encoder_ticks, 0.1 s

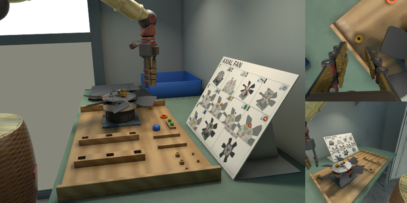R joints -21 30 22 66 0 62 60, 686 255 137, 0 0 -100, -62 -78 0, 36. Torso joints 146. Base. Camera 416 -909 387, 23 93 -28, 97 -24 -3
1806,2386,2300,2802,2046,2748,2727,36,146,0,0,2048

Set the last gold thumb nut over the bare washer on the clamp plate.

1812,2379,2306,2813,2046,2740,2971,36,146,0,0,2048
